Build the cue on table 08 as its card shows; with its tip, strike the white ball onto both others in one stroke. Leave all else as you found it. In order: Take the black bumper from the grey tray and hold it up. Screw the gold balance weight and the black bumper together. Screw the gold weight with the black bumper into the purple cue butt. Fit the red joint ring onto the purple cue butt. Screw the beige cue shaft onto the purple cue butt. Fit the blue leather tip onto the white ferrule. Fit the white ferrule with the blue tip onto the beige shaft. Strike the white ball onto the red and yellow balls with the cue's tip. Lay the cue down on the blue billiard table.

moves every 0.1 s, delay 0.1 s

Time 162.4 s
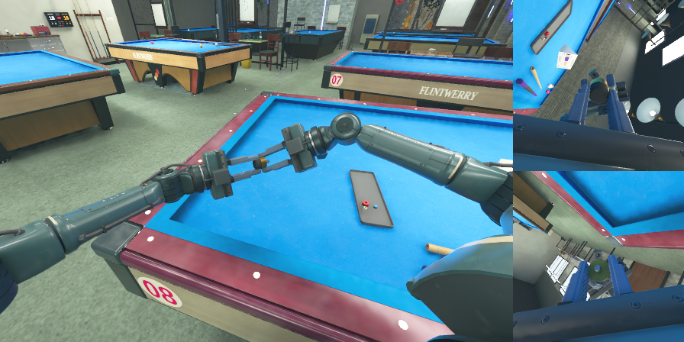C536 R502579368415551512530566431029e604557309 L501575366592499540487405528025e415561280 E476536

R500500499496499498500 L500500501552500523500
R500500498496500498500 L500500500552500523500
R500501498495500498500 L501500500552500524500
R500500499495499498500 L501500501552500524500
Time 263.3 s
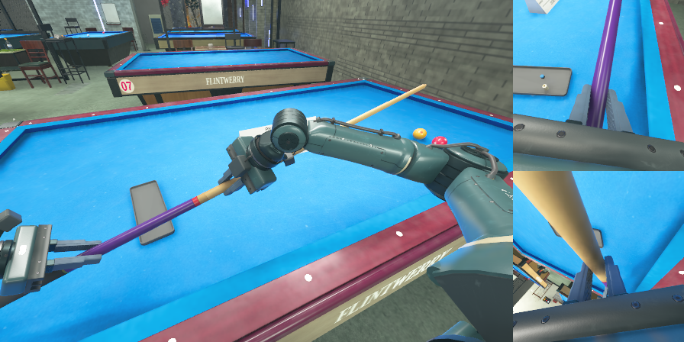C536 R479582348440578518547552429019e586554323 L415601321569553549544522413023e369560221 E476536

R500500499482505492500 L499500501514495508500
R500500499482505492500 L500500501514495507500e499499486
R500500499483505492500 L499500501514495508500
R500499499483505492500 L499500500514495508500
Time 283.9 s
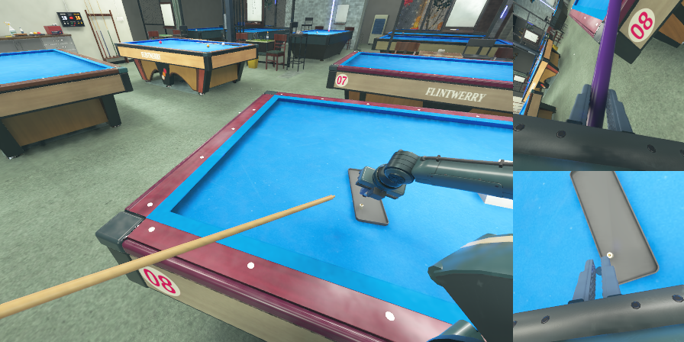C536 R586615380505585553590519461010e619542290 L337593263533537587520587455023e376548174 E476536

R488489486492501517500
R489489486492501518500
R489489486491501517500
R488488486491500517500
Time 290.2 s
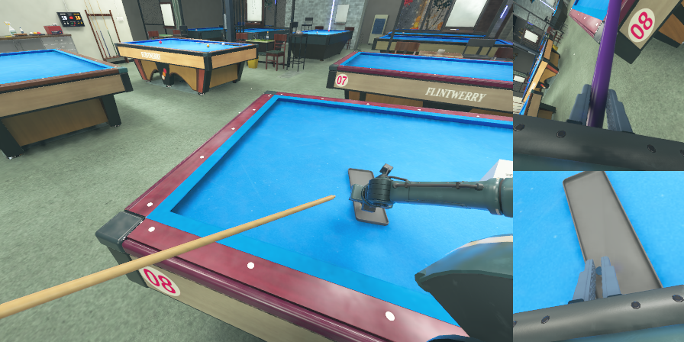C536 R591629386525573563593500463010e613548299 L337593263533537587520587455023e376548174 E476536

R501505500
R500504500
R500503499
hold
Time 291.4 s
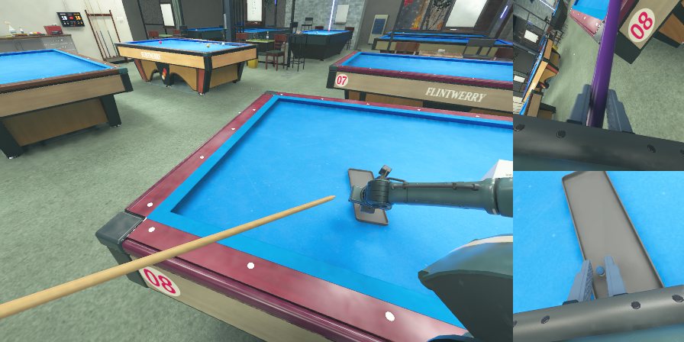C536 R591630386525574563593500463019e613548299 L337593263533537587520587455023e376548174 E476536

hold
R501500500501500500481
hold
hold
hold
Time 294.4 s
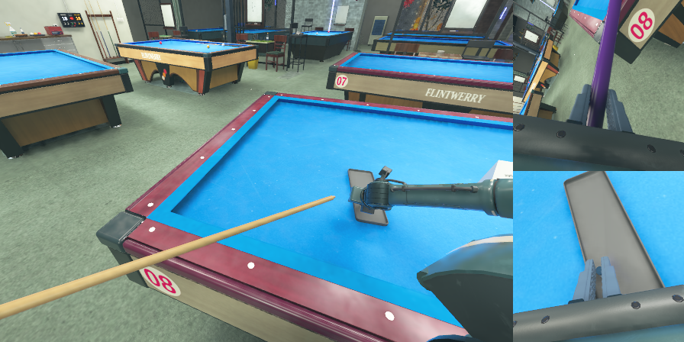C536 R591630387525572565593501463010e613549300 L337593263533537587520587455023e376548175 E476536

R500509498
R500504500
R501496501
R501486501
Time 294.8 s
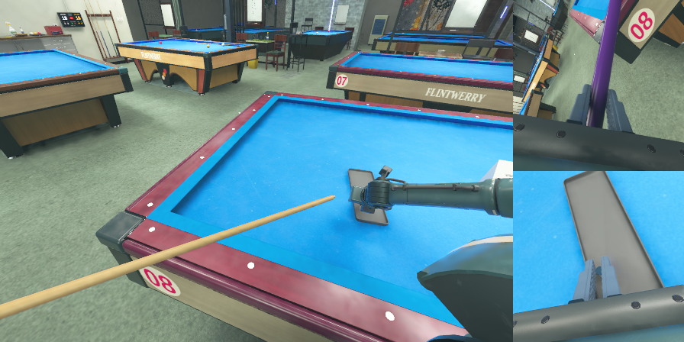C536 R591630387525573564593500463010e613548299 L337593263533537587520587455023e376548174 E476536

R500477501
R500480500
R500486500
hold
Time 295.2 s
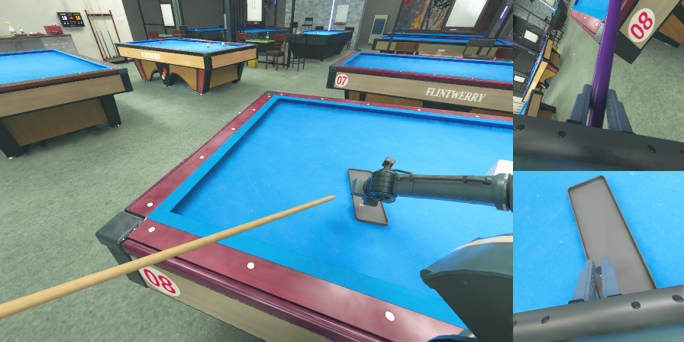C536 R591623387525574563593500463010e615546297 L337593263533537587520587455023e376548174 E476536

R500498500
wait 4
R500501500
hold
hold
hold
R500504498
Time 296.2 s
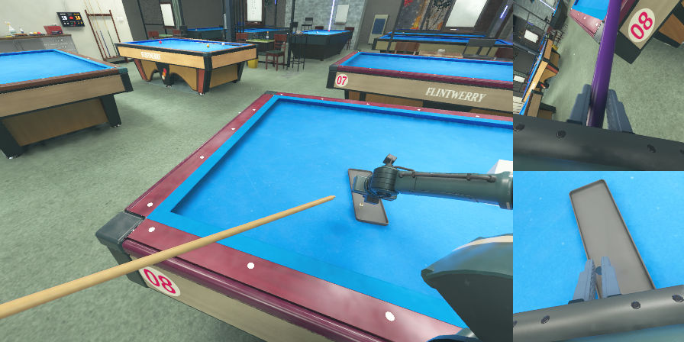C536 R591621387525573563593500463010e615546296 L337593263533537587520587455023e376548174 E476536

R499507496
R498511493
R498514491
R499513491
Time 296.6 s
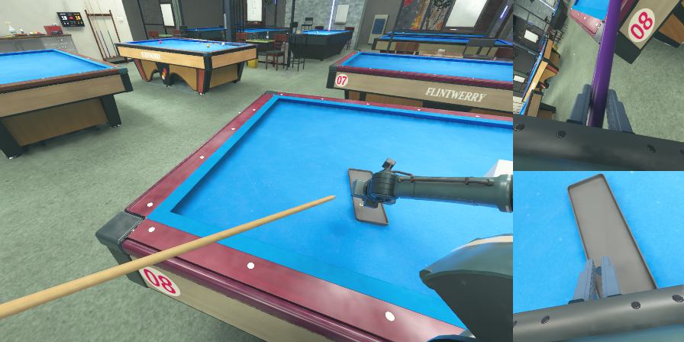C536 R590625385525574563593500463010e615546296 L337593263533537587520587455023e376548174 E476536

R499509494
hold
hold
hold
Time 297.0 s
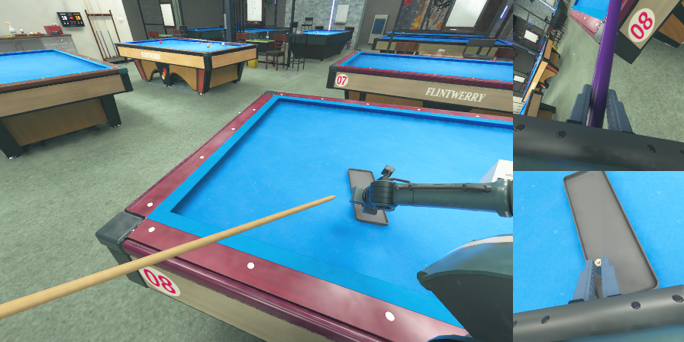C536 R590628383525574563593500463010e615547297 L337593263533537587520587455023e376548174 E476536

R501500503
R502501506
R503501509
R503501510
R502502507
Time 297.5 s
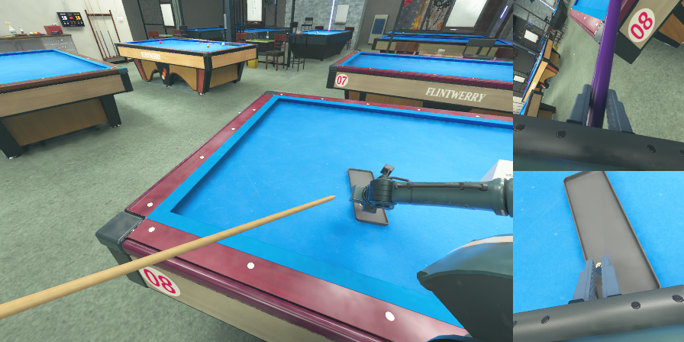C536 R590628385525574563593500463010e614547298 L337593263533537587520587455023e376548174 E476536

R501504503
R501505500
R500504500
R500503500
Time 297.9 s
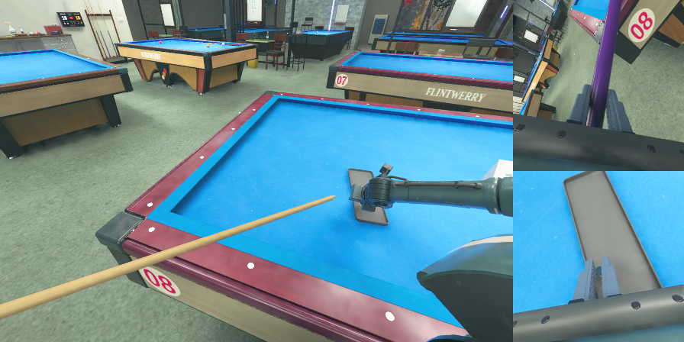C536 R591630387525574563593500463010e613548299 L337593263533537587520587455023e376548174 E476536

R500503500
hold
hold
R501504500
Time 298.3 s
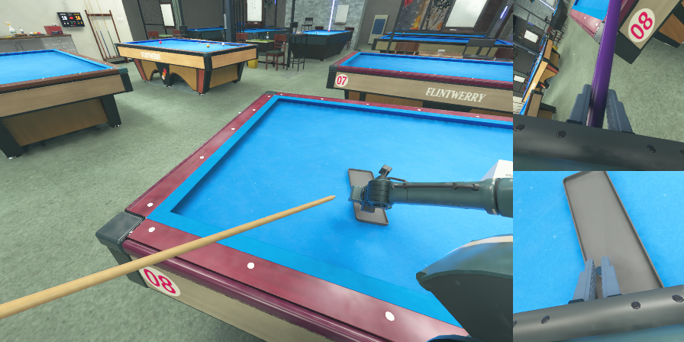C536 R591630387525573563593500463010e613548299 L337593263533537587520587455023e376548174 E476536

R501507500
R500511499
R500514499
R501517499
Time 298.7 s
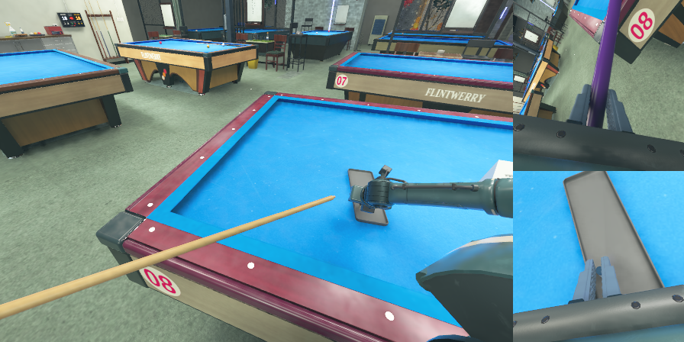C536 R591630387525573564593501463010e613549300 L337593263533537587520587455023e376548174 E476536

R501519499
hold
hold
R501521499
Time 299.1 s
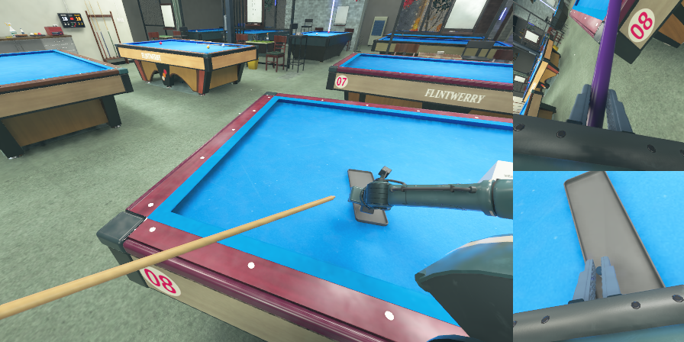C536 R591631388525572565593501463010e613549301 L337593263533537587520587456023e376548175 E476536

R501522499
R501523499
hold
hold
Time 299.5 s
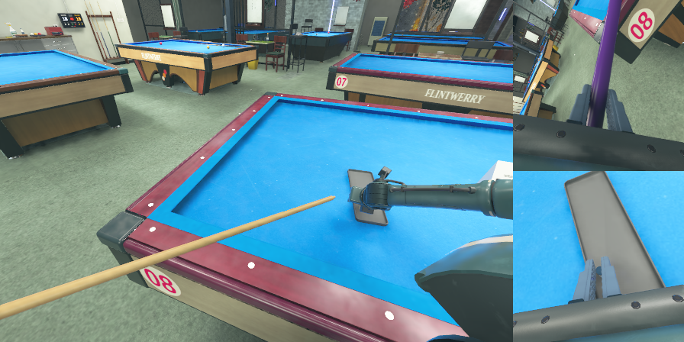C536 R591631388525571566593501463010e613549301 L337593263533537587520587456023e377548175 E476536

hold
R501518498
R501513498
R501504498
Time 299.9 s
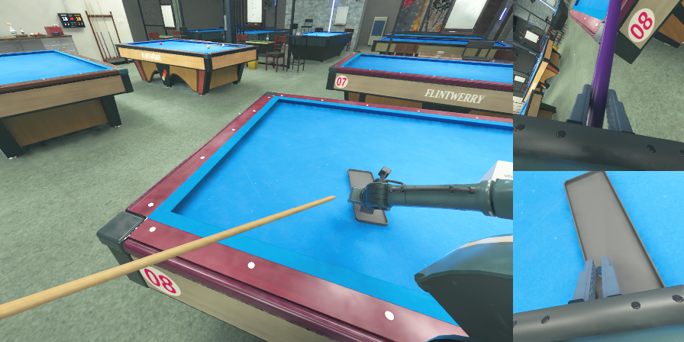C536 R591631388525571565593501463010e613549301 L337593263533537587520587456023e376548175 E476536

R501495498
R500485499
R500478500
R500482500
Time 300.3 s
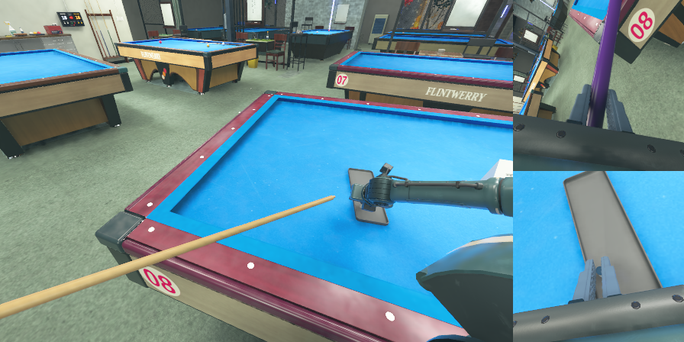C536 R591628387525574563593500463010e614547298 L337593263533537587520587455023e376548174 E476536

R501488500
R501494500
hold
hold
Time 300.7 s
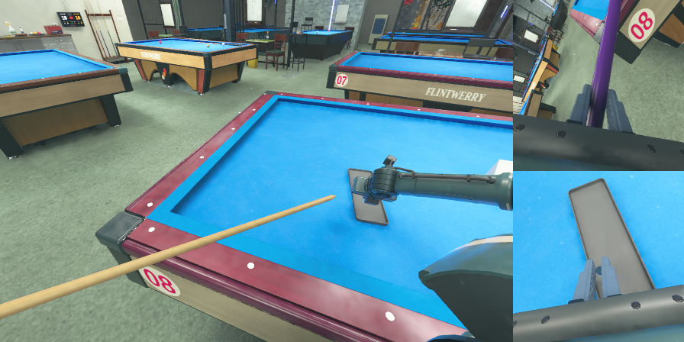C536 R591622387525574563593500463010e615546296 L337593263533537587520587455023e376548174 E476536

hold
R498494498499500503500
R495487494497501507500
R493485489494501512500
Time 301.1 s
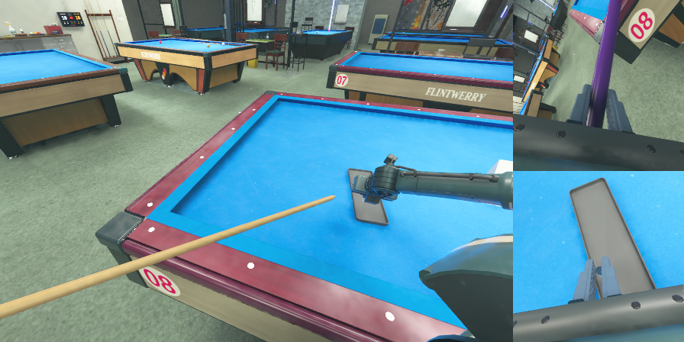C536 R590619385522576562593504463010e616545295 L337593263533537587520587455023e376548174 E476536

R491488486492501516500
R489490485491501518500
R488489485492500518500
R488489484492500518500
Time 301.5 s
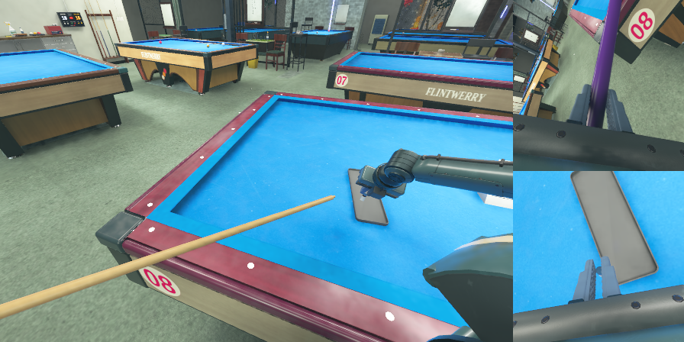C536 R586615380505585553590519460010e619542290 L337593263533537587520587455023e376548174 E476536

R488488485491501518500
R488488485491501518500e505499490
R488488484491501518500e506500489
R488488484491501518500e505499489
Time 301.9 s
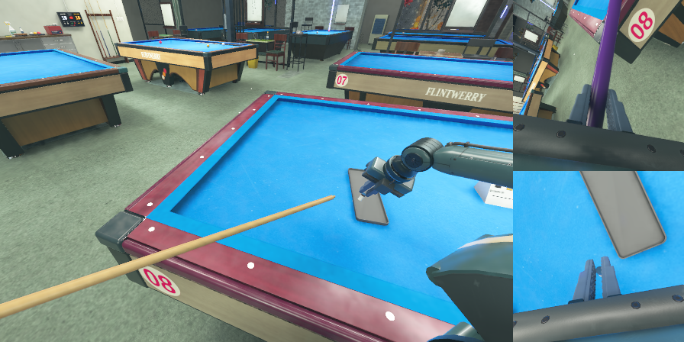C536 R581609374483589542582536456010e621539285 L337592263533537587520587455023e376547174 E476536

R489487484491501517500e504498491
R488487485491500518500e504499491
R488487484491500518500
R488486485491501518500
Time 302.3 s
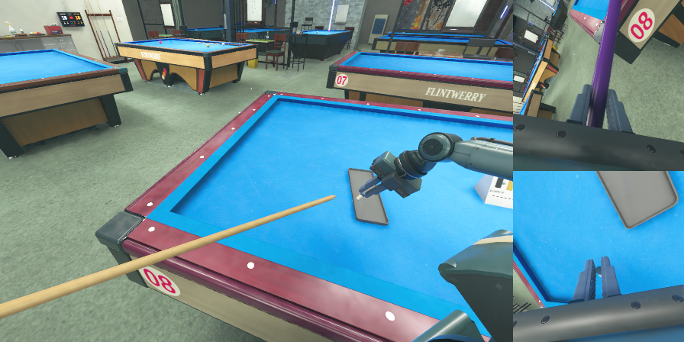C536 R575603366458586530569551449010e623539280 L337593263533537587520587455023e376548174 E476536

R489486485491501518500
R489486485491501518500
R489485484492501517500
R489485484492501517500
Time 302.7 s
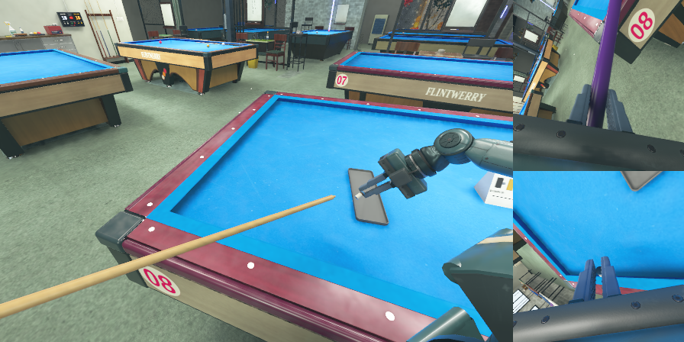C536 R571597361440577521555559441010e624539277 L337593263533537587520587455023e376548174 E476536

R489485485491501518500
R489485486491500518500
R488485486492500517500
R486488486494500513500
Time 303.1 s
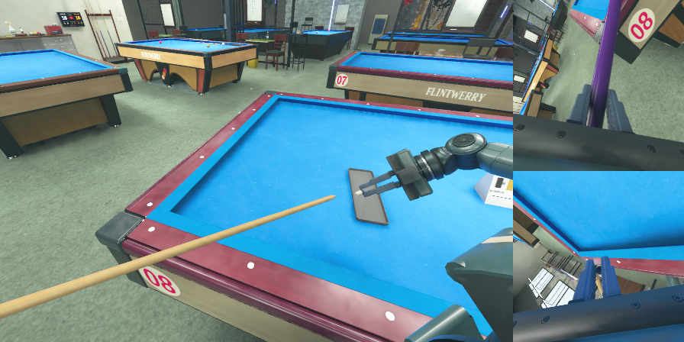C536 R566591354422561513539563433010e624539275 L337593263533537587520587455023e376548174 E476536

R484492487496501509500
R485496491
R488499494499500501500
R493501497
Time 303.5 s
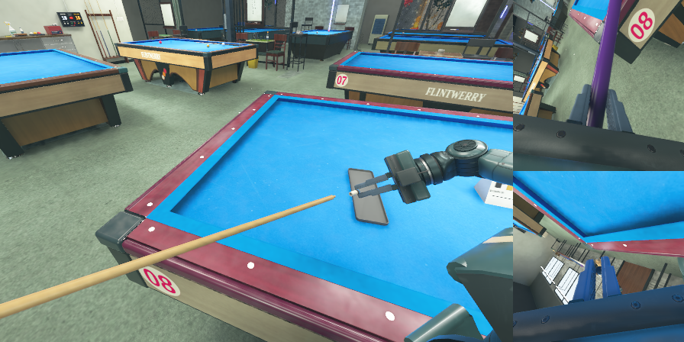C536 R560588350416553511531564429010e625539272 L337593263533537587520587455023e376548174 E476536

R498501499
hold
hold
R500501501
R498503503
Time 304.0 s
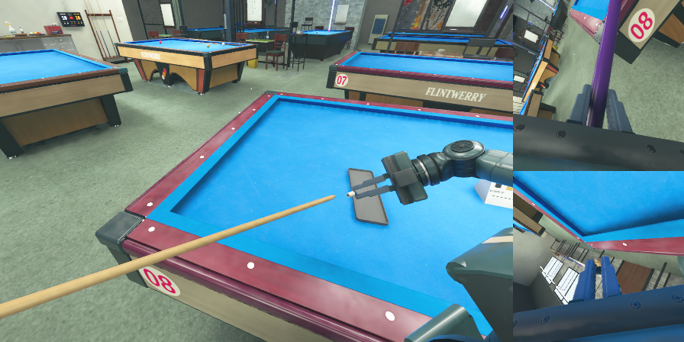C536 R559588349416553511531563429010e625539272 L337593263533537587520587455023e376548174 E476536

R495505505
R494507507
R493508508
R493508508501501499500
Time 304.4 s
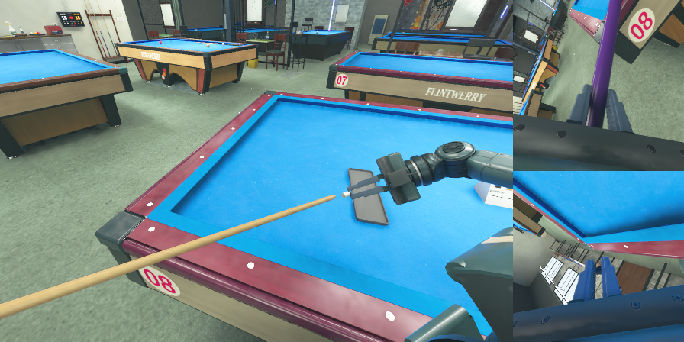C536 R557590351416553511531563429010e624540275 L337593263533537587520587455023e376548174 E476536

R495505506
R497503503
R499502502
hold
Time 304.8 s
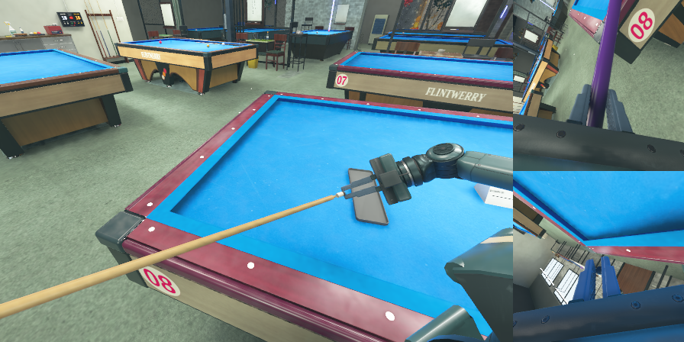C536 R554592354417554512531564430010e624540278 L337593263533537587520587455023e376548174 E476536

hold
hold
R499500499
R498500498
R497500498
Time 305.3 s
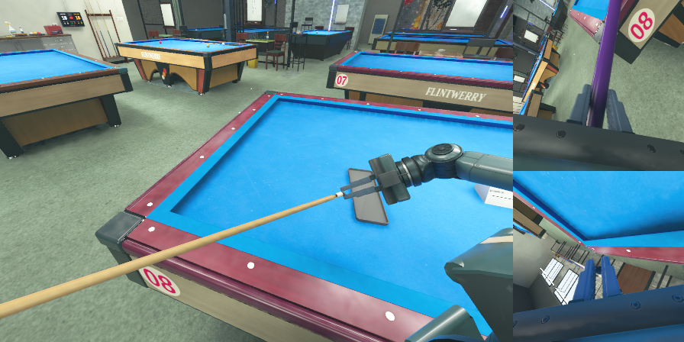C536 R554592354417554512531564430010e623540278 L337593263533537587520587455023e376548174 E476536

R496499498
R496500498
R497500498
hold
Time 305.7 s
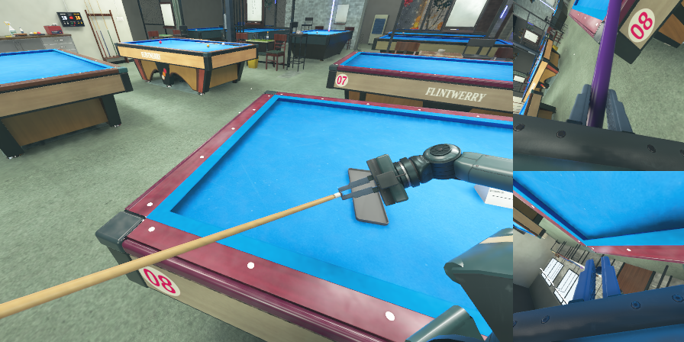C536 R552592353417554512531564430010e624540278 L337593263533537587520587455023e376548174 E476536

hold
R500500500
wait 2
R498500499
R496500498
R493500497
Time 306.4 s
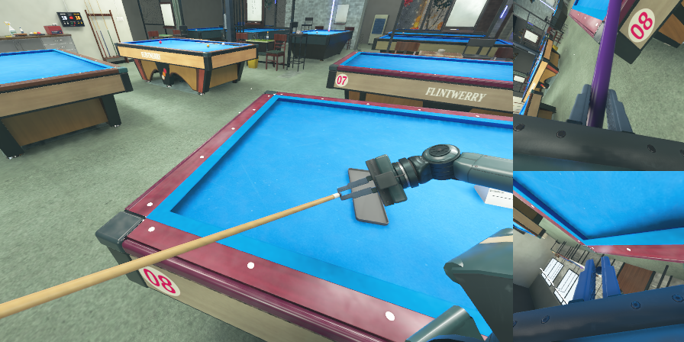C536 R552592352417554512531564430010e624540278 L337593263533537587520587455023e376548174 E476536

R490500495
R487500494
R484500492
R482500491
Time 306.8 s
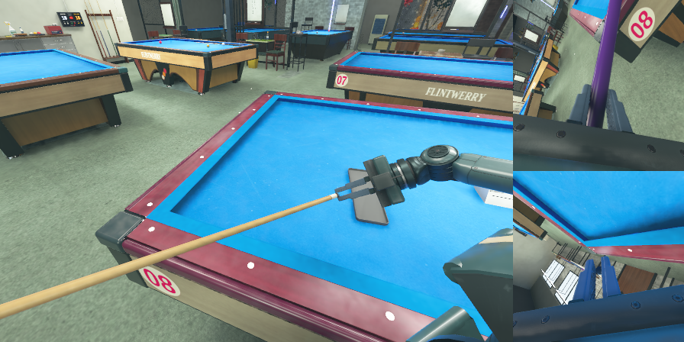C536 R550592352418555514531564429010e624540277 L335593262533537587520587455023e376548174 E476536

R480500490
R480501490
R481501490
R482501490
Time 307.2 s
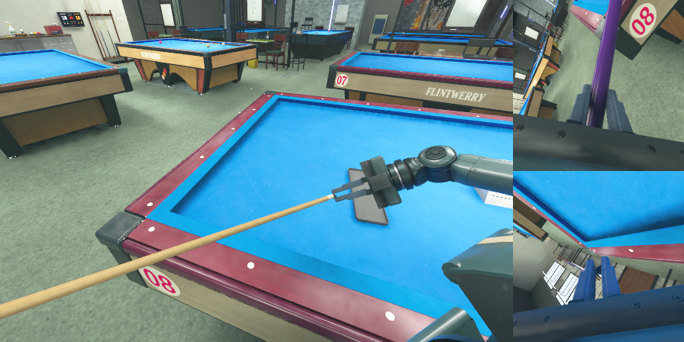C536 R548592351418555516530564429010e624540277 L333593261531538587520587455023e376548174 E476536

hold
hold
hold
R487501493
R492500495
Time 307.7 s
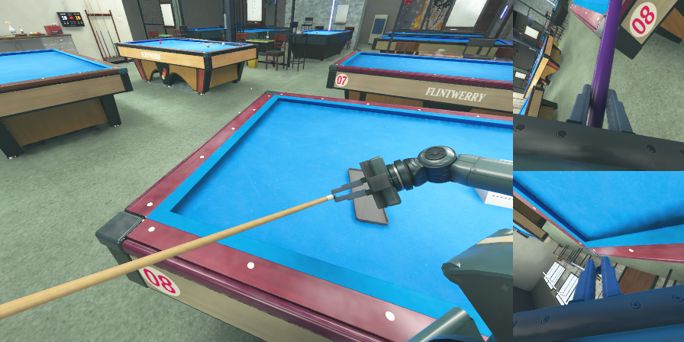C536 R548592351418555516530564429010e624539277 L333593261530538587520587455023e376548174 E476536

R499500499
R506500502
R508501503
R508501503
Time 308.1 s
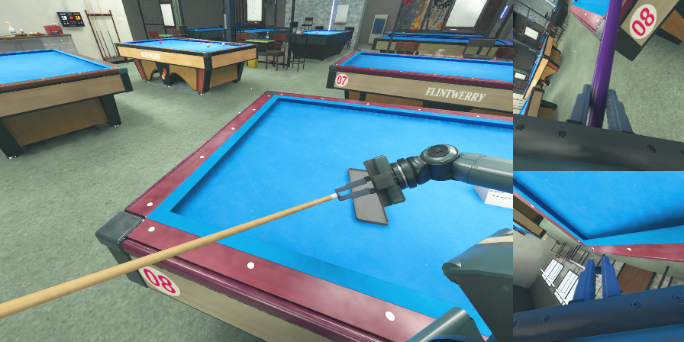C536 R551592352417554512531564430010e624540278 L336593263531538587520587455023e376548173 E476536

hold
R503500502
hold
hold
R503500501500500500530
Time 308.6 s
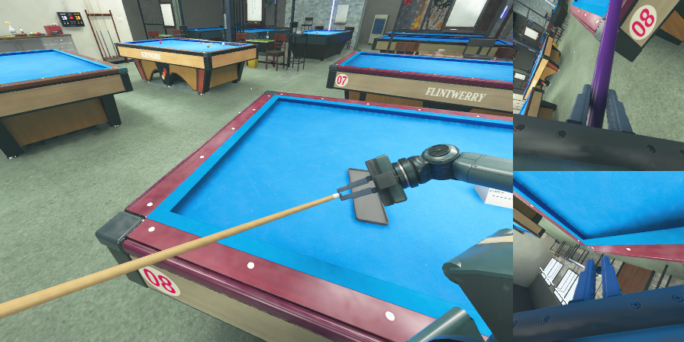C536 R552592352417554512531564430010e623540278 L337593263531538587520587455023e377548173 E476536

hold
hold
hold
hold
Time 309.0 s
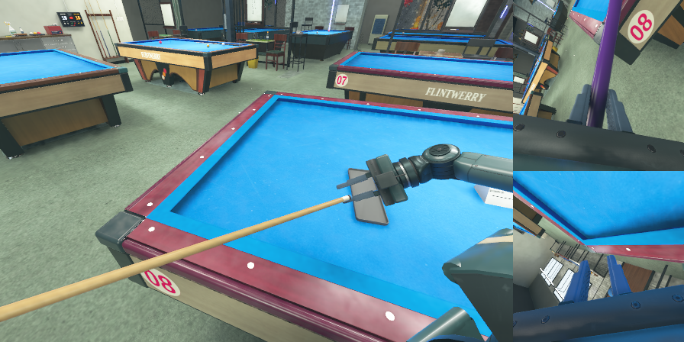C536 R552592353417554511532564430031e623540278 L337593263534537586520587455023e376548174 E476536

hold
R500500500500501500532 L500499500
R500500502501502499500 L500499503
R500499505502503497500 L500497506
